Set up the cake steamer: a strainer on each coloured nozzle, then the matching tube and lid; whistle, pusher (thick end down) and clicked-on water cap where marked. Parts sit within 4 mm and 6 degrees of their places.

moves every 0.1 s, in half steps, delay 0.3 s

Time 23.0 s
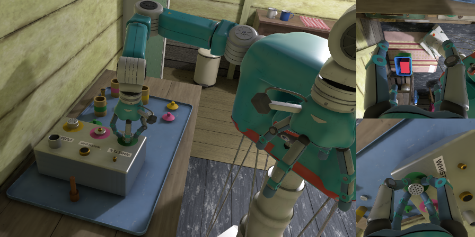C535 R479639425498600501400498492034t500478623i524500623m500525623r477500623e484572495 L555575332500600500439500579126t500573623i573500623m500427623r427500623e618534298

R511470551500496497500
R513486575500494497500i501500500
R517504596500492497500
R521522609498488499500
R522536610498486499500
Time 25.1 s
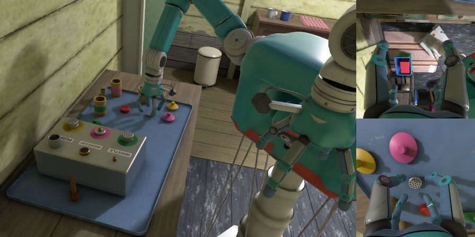C535 R491661496500600500406500467054t500466623i533500623m500533623r467500623e517551532 L555575332500600500439500579126t500573623i573500623m500427623r427500623e618534298

R502520501t500506500i494500500m500494500r505500500
R500518500t500506500i494500500m500494500r506500500
R500514500t500505500i494500500m500494500r505500500
R502508501t500506500i494500500m500494500r506500500
Rt500505500i494500500m500494500r506500500
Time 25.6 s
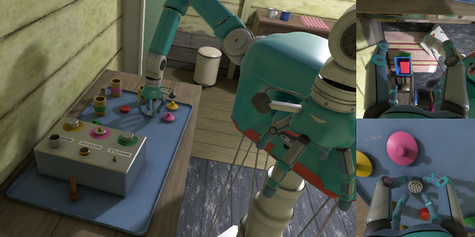C535 R491666496500600500406500467041t500473623i527500624m500527624r472500623e515553532 L555575332500600500439500579126t500573623i573500623m500427623r427500623e618534298

Rt500505500i494500500m500494500r506500500
Rt500506500i494500500m500494500r506500500
Rt500503499i496500499m500496499r504500499
Rt500507496i490500495m500489495r510500495
Rt500511494i484500491m500483491r516500491
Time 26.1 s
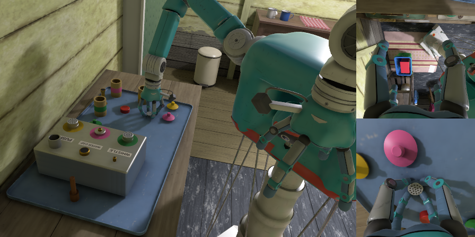C535 R491667496500600500406500467029t500479624i521500624m500521624r478500624e514554532 L555575332500600500439500579126t500573623i573500623m500427623r427500623e618534298

R502494501t500512494i483500491m500482491r518500491
R501484498r517500492
R494474491
R489468479
R477464457
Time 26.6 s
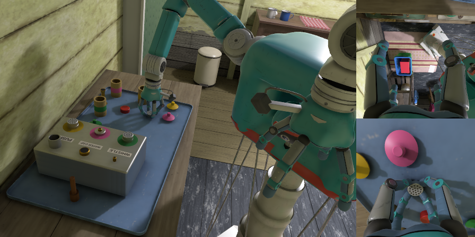C535 R491666496500600500406500467026t500480623i519500623m500520623r480500623e515553532 L555575332500600500439500579126t500573623i573500623m500427623r427500623e618534298

R469458439
R459450421
R454446412
R450444407
R450446407
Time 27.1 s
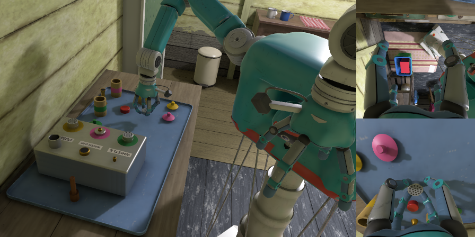C535 R484655482500600500406500467026t500480623i519500623m500520623r480500623e512555530 L555575332500600500439500579126t500573623i573500623m500427623r427500623e618534298

R451448405e443530452
R451450405
R450452404
R450456404
R452464408
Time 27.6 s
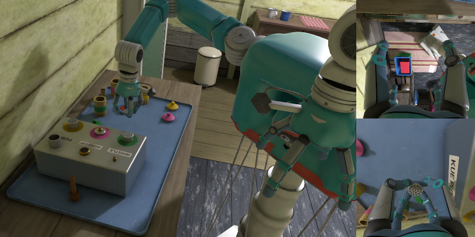C535 R470641456500600500406500467026t500480623i519500623m500520623r480500623e498563519 L555575332500600500439500579126t500573623i573500623m500427623r427500623e618534298

R457476415
R466490432
R477502455
R489504479
hold
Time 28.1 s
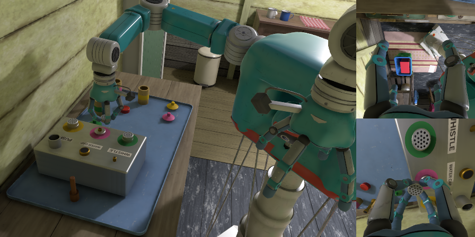C535 R459634434500600500406500467026t500480623i519500623m500520623r480500623e487569502 L555575332500600500439500579126t500573623i573500623m500427623r427500623e618534298

hold
hold
hold
R500508503
R500516503
R502518501e500498497
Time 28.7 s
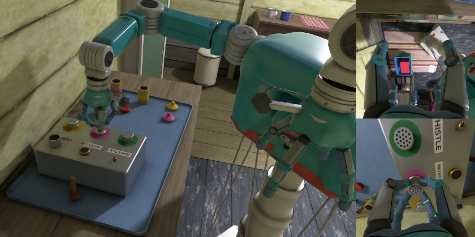C535 R456635429500600500406500467026t500480623i519500623m500520623r480500623e484571496 L555575332500600500439500579126t500573623i573500623m500427623r427500623e618534298

R500514500e500500500
R502510501
R502508501
R502504501
hold
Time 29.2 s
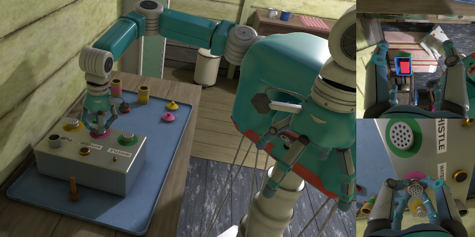C535 R456639430500600500406500467026t500480623i519500623m500520623r480500623e484573496 L555575332500600500439500579126t500573623i573500623m500427623r427500623e618534298

hold
R502498501t500509496i488500495m500487494r512500495
Rt500503499i496500499m500496499r504500499
R502496501t500499500i501500500m500501500r499500500
Rt500498500i502500500m500502500r498500500
R500496500t500497500i503500500m500503500r497500500
R502490501t500496500i504500500m500504500r496500500
R504476505t500488500i512500500m500512500r488500500
R505462514t500483500i518500500m500517500r484500500
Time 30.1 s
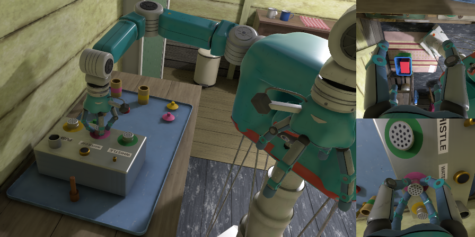C535 R456640430500600500406500467030t500478623i521500623m500522623r477500623e484573496 L555575332500600500439500579126t500573623i573500623m500427623r427500623e618534298

R512464537r486500500
R518474562
R525488589
R531498609
R535506619
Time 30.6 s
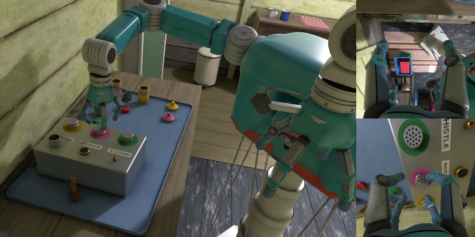C535 R459633437500600500406500467065t500461623i539500623m500539624r461500623e487568503 L555575332500600500439500579126t500573623i573500623m500427623r427500623e618534298

R537512621
R536518618
R535520617
R533520618
R533522618
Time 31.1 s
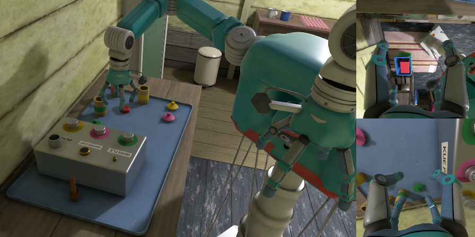C535 R467636469500600500406500467067t500460623i540500623m500540623r460500623e506557526 L555575332500600500439500579126t500573623i573500623m500427623r427500623e618534298

R535522617
R533522615e560470520
R532522610
R529522600
R526516582
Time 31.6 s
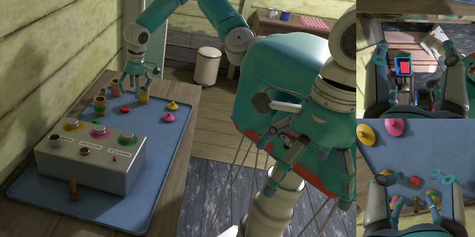C535 R476642501500600500406500467067t500460623i540500623m500540623r460500623e525546534 L555575332500600500439500579126t500573623i573500623m500427623r427500623e618534298

R518510556
R509504532
hold
hold
hold
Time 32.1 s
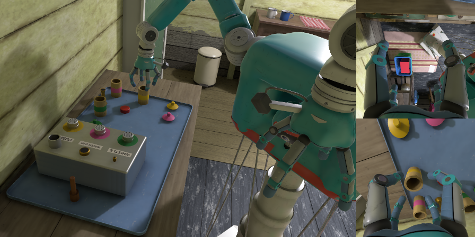C535 R482647520500600500406500467067t500460623i540500623m500540623r460500623e532542536 L555575332500600500439500579126t500573623i573500623m500427623r427500623e618534298

hold
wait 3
R498498499
R498498499498500499500
hold
hold
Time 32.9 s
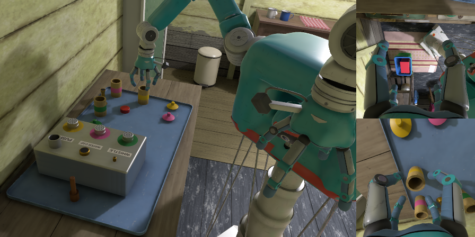C535 R482646520500600500406500467067t500460623i540500623m500540623r460500623e532542536 L555575332500600500439500579126t500573623i573500623m500427623r427500623e618534298

R502512501t500504500i496500500m500495500r504500500
R502524501t500505500i495500500r505500500
R500530500t500505500i495500500m500495500r505500500
R500530500t500505500i495500500m500494500r505500500
R502522501t500505500i495500500m500494500r505500500
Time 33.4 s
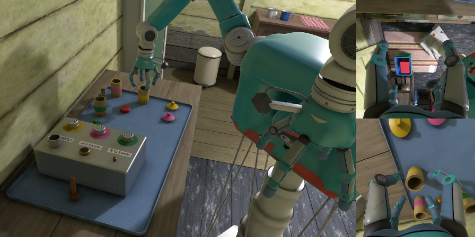C535 R481648520500600500406500467063t500461623i539500623m500538623r461500623e530544535 L555575332500600500439500579126t500573623i573500623m500427623r427500623e618534298

R500512503502500501500t500505500i495500500m500494500r505500500
Rt500505500i495500500m500494500r505500500
Rt500505500i495500500m500494500r505500500
Rt500505500i495500500m500494500r505500500
Rt500501500i495500500m500499500r505500500
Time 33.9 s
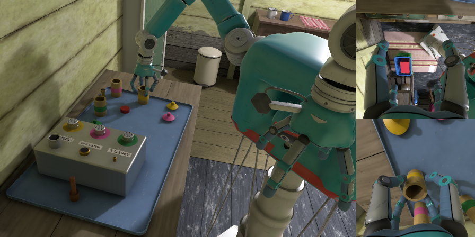C535 R481655520500600500406500467048t500469623i532500623m500530624r468500623e526546535 L555575332500600500439500579126t500573623i573500623m500427623r427500623e618534298

Ri495500500r501500500
Rt500504499i496500499m500493498r505500499
R500492500t500510497i490500496m500486495r511500496
R501484498t500514495i484500493m500480492r518500493
R496474489t500510497i489500496m500486495r513500495
R487468475
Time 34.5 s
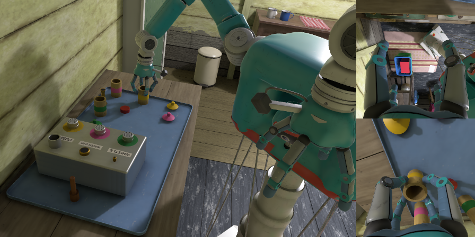C535 R481655520500600500406500467042t500472624i527500624m500527624r471500624e526546535 L555575332500600500439500579126t500573623i573500623m500427623r427500623e618534298

R473464452
R462460431
R454454412
R447448405
R443448399
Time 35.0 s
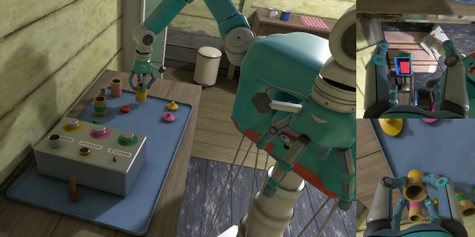C535 R477647512500600500406500467040t500473624i526500623m500526623r472500623e525545534 L555575332500600500439500579126t500573623i573500623m500427623r427500623e618534298

R443450396
R443450396
R443450396
R445454398
R443458396e428532433
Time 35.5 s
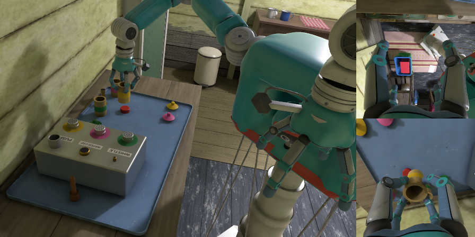C535 R462634485500600500406500467040t500473624i526500623m500526623r472500623e510554528 L555575332500600500439500579126t500573623i573500623m500427623r427500623e618534298

R443460394
R443464394
R446474399
R449482406
R458498426
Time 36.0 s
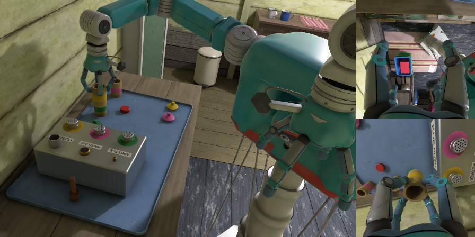C535 R446622456500600500406500467040t500473624i526500623m500526623r472500623e491564508 L555575332500600500439500579126t500573623i573500623m500427623r427500623e618534298

R471508448
R487506475
hold
hold
R503498502
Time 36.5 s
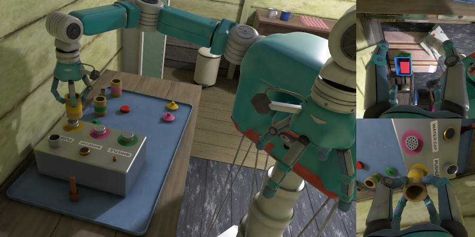C535 R435621435500600500406501467040t500473624i526500623m500526623r472500623e482569489 L555575332500600500439500579126t500573623i573500623m500427623r427500623e618534298

hold
hold
hold
hold
hold
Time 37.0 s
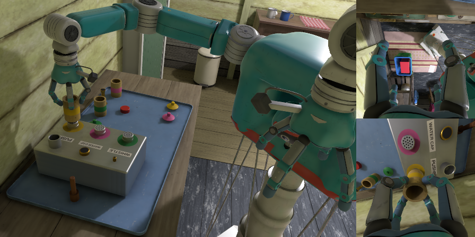C535 R435622435500600500406500467040t500473624i526500623m500526623r472500623e482569490 L555575332500600500439500579126t500573623i573500623m500427623r427500623e618534298

R500496503
hold
R503496502
hold
Rt500510496m499487495
R500498500m499487495
R500504500m499487495
R500512500m499487495
R500514500m499487496
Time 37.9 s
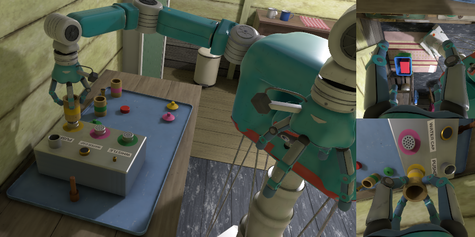C535 R435621435500600500406500467040t500473623i526500623m500526623r472500623e482569490 L555575332500600500439500579126t500573623i573500623m500427623r427500623e618534298

R502512501m499487496
R502512501m499487496
R502514501m498486495
R502516501m498486495
R502516501m498486495e502498501
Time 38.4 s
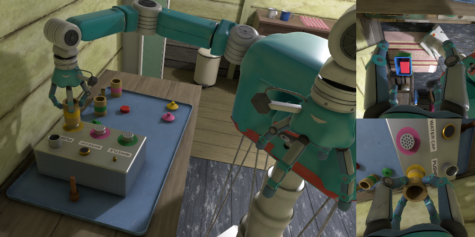C535 R435625435500600500406500467040t500473623i526500623m500527624r472500623e482570490 L555575332500600500439500579126t500573623i573500623m500427623r427500623e618534298

R502512501m498486495e502496501
R502504501m498486495e498504499
R502502501i489500496m498486495e500504500
Rm498486495
Rm498486495r513500495
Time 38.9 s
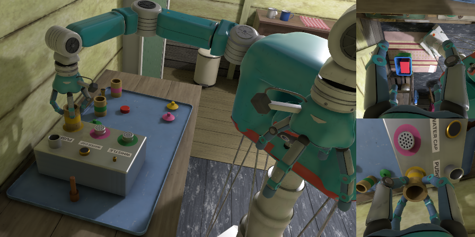C535 R435630435500600500406500467040t500473623i526500623m500527624r472500623e482571490 L555575332500600500439500579126t500573623i573500623m500427623r427500623e618534298

Rt500511496i487500495m498484494r515500494
Rt500512495i485500494m498482493r517500494
Rt500513495i484500494m498481493
Rt500510496i488500495m499486495r513500495
R502496501t500503499i496500499m500495499r505500499
Rt500499500i501500500m500501500r499500500
R502494501t500498500i502500500m500502500r498500500
Rt500497500i503500500m500503500r497500500
R502494501t500496500i504500500m500504500r496500500
R500490503t500489500i512500500m500512500r489500500
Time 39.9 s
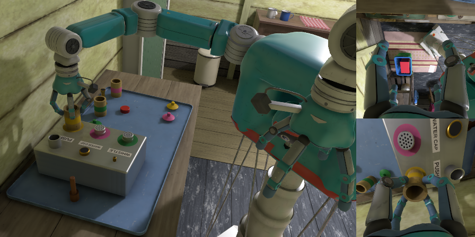C535 R435630435500600500406500467044t500471623i528500623m500528624r471500623e482571490 L555575332500600500439500579126t500573623i573500623m500427623r427500623e618534298

R501472506m500511499
R502454511
R504448521
R504454528
R503472522
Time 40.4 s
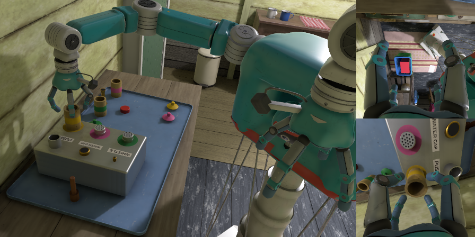C535 R435626436500600500406500467064t500461623i538500623m500538623r461500623e482570490 L555575332500600500439500579126t500573623i573500623m500427623r427500623e618534298

hold
hold
hold
B500500499
B499500490
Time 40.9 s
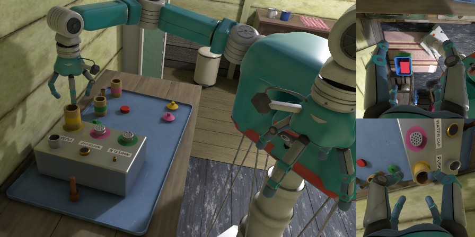C535 R435618440500600500406500467068t500460623i540500623m500541623r459500623e484566494 L555575332500600500439500579126t500573623i573500623m500427623r427500623e618534298

B498500472
R504496505 L502496504500502500500 B497500455
R502496507 B497498448
R500498503 L499498502 B497496450
B497495458
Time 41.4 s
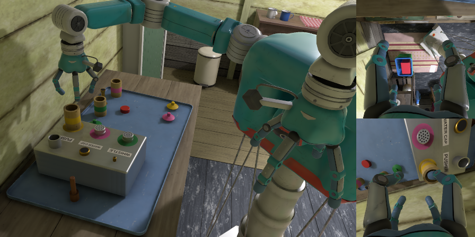C535 R437618449500600501404500472068t500460623i541500623m500541623r459500623e487566498 L551575334500600500444500583126t500573623i573500623m500427623r427500623e614534298

B498493474
R501498498
R501496496 L504498498
R501496498
L504496501
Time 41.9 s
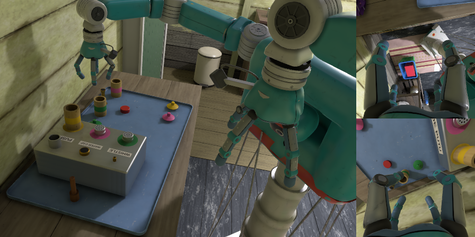C535 R444619472500600500401500485068t500460623i541500623m500541623r459500623e503566516 L541575343500600500456500590126t500573623i573500623m500427623r427500623e596534298

hold
hold
R500516513 B500500500
R499536527
R497558543
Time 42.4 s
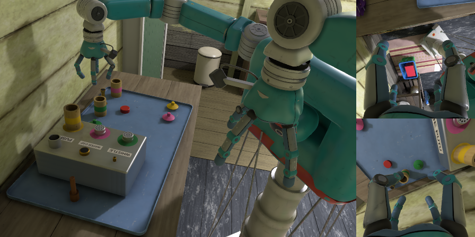C535 R444618472500600500401500485068t500460623i541500623m500541623r459500623e502566515 L541575343500600500456500590126t500573623i573500623m500427623r427500623e596534298

R499574552
R499582557
R496578555
R496564545
R499544532
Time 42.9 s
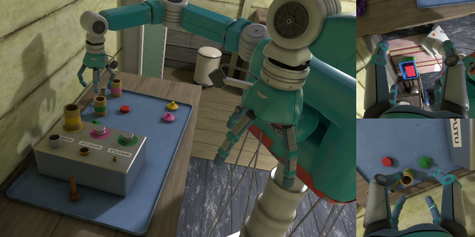C535 R443636483500600500401500486068t500460623i541500623m500541623r459500623e505572520 L541575343500600500456500590126t500573623i573500623m500427623r427500623e596534297

R501522518
hold
hold
hold
hold
